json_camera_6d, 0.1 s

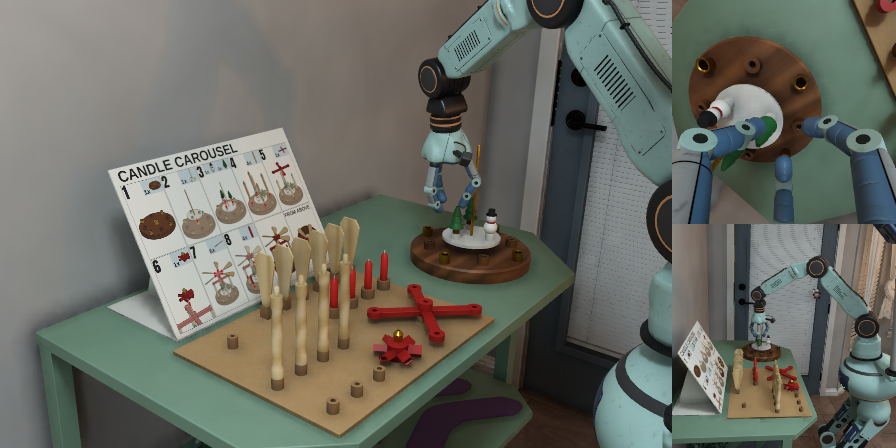R 222 -45 1491, 9 91 39, -97 -2 26, 40, tips 0 -28 147, 24 14 147, -25 14 146. Base. Camera 1436, 2 -94 -35
{"arm": {"position": [0.222, -0.045, 1.491], "rotation": [-0.248, 0.403, -0.881, -0.965, -0.023, 0.261], "gripper": 0.040, "thumb": [0.000, -0.028, 0.147], "index": [0.024, 0.014, 0.147], "middle": [-0.025, 0.014, 0.146]}, "base": [0.000, 0.000, 0.000]}

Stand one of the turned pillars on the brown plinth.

{"arm": {"position": [0.190, -0.038, 1.438], "rotation": [-0.094, 0.400, -0.912, -0.993, 0.025, 0.113], "gripper": 0.040, "thumb": [0.000, -0.028, 0.147], "index": [0.024, 0.014, 0.147], "middle": [-0.025, 0.014, 0.146]}, "base": [0.000, 0.000, 0.000]}
